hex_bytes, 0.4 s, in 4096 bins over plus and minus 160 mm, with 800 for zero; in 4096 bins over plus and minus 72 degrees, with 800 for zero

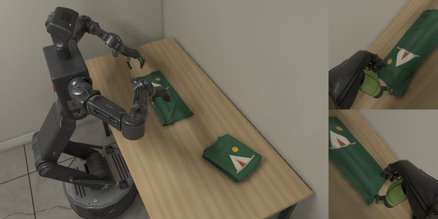R -60 1112 1170, 7 100 5, 72 -9 69, 52, tips 15 14 124, 21 80 125, 4 80 125, -13 81 122, -27 83 109. L -211 1114 1491, 9 100 2, -99 9 -8, 52, tips 15 -14 124, 21 -80 125, 4 -81 126, -12 -81 122, -28 -83 109. Base. Camera 1261, -2 71 71, 100 3 0

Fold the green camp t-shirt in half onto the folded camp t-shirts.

8958A072E87181077D76A80080080080080080080080080080080080080080080084A71273678F817895761800800800800800800800800800800800800800800800800800800
